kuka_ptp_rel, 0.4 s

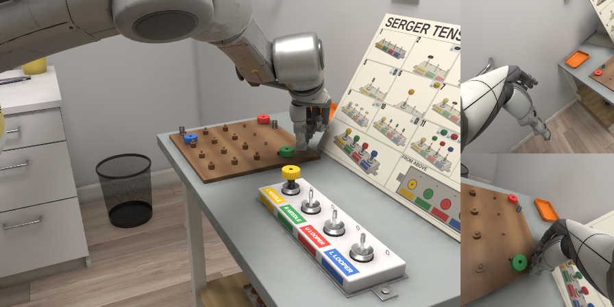R joints 101 51 -109 98 96 -25 15, 720 -92 843, 0 0 -100, 62 78 0, 1, tips 18 37 122, 19 62 123, 7 47 75, -11 44 66. L joints 62 77 -23 123 79 -98 55, 584 339 1087, 0 0 -100, -100 0 0, 104, tips 9 10 133, 25 -112 135, 6 -113 135, -11 -113 131. Torso joints 571. Base. Camera 381 -900 1222, 20 89 -41, 97 -24 -4

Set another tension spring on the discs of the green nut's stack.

R: PTP_REL {A1 1.79, A2 3.11, A3 1.55, A4 1.75, A5 3.39, A6 -2.69, A7 -2.89}
R: GRIP(0.1)
R: SET_middle({middle_x 0.1, middle_y 1.1, middle_z -3.7})
R: SET_ring({ring_x 0.0, ring_y 1.0, ring_z -2.7})
L: PTP_REL {A1 0.16, A2 -0.02, A3 0.00, A4 -0.06, A5 0.08, A6 -0.11, A7 0.00}
SET_torso({t1 -0.9})
